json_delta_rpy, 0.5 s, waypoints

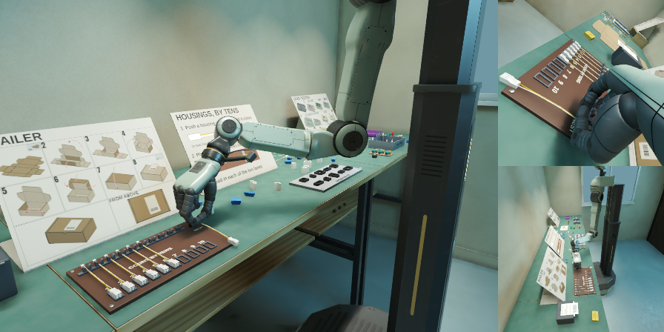R 352 416 801, 0 12 -99, 4 99 12, 0, tips 24 50 129, 27 64 131, 8 54 75, -14 52 67. Base. Camera -208 944 1157, 57 -78 -26, -81 -59 -2

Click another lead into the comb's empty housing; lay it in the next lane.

{"arm": {"position": {"x": 3.2, "y": -0.1, "z": -0.2}, "thumb": {"thumb_x": 2.9, "thumb_y": 11.8, "thumb_z": -7.1}, "index": {"index_x": -0.1, "index_y": -9.0, "index_z": -5.6}, "middle": {"middle_x": 0.0, "middle_y": -0.4, "middle_z": 0.2}, "ring": {"ring_x": 0.0, "ring_y": 0.1, "ring_z": 0.0}}}
